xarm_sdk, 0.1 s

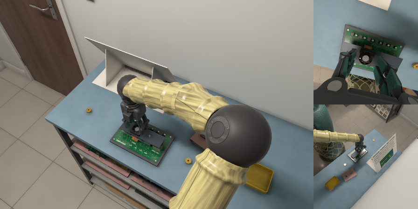R 674 -74 105, 0 -1 -100, -30 -95 1, 57. Base. Camera 129 -306 997, 59 15 -79, 22 -98 -3
arm.set_servo_cartesian([674.3, -74.5, 104.9, 179.4, 0.1, -17.3])
arm.set_gripper_position(436)
base.move(0.0, 0.0, 0.0)

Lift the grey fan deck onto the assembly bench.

arm.set_servo_cartesian([674.5, -74.8, 91.7, 179.4, 0.1, -17.3])
